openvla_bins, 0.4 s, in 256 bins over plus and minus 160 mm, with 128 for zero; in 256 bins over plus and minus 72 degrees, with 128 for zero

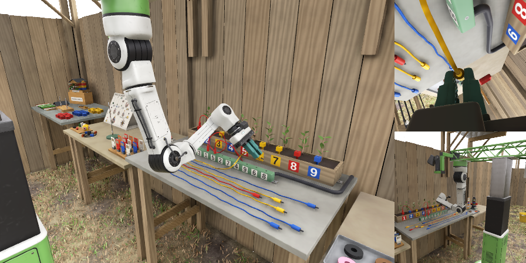R 253 96 1008, 65 76 -8, 69 -54 49, 12. Base. Camera 538, -2 -95 -30

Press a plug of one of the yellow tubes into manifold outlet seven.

88 119 166 184 154 135 1 128 128 128
